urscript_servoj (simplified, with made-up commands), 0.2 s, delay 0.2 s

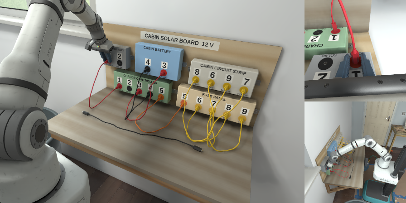R joints -32 42 73 -13 42 30, 700 359 208, 41 8 -91, -17 99 1, 24. Torso joints 543. Camera -70 -435 547, 75 47 -48, 55 -83 6
servoj([-0.5570, 0.7346, 1.2798, -0.2261, 0.7372, 0.5237])
rq_move(200)
set_torso([0.543])

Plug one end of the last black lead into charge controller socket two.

servoj([-0.5416, 0.6430, 1.3940, -0.0674, 0.6835, 0.1566])
